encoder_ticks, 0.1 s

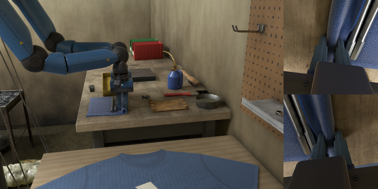R joints -15 19 74 0 -92 -73, 539 -94 19, 1 0 -100, 100 -4 1, 17. L joints -20 23 67 0 -90 -72, 546 46 19, 1 0 -100, -100 4 -1, 17. Torso joints 832. Base. Camera 480 -1161 450, 12 93 -33, 99 -14 -3
1878,2265,2885,2045,1001,1221,17,1820,2310,2816,2049,1024,1228,17,832,0,0,2048

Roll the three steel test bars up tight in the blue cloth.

1866,2217,2976,2024,1014,1226,0,1809,2255,2920,2028,1034,1238,0,832,0,0,2048
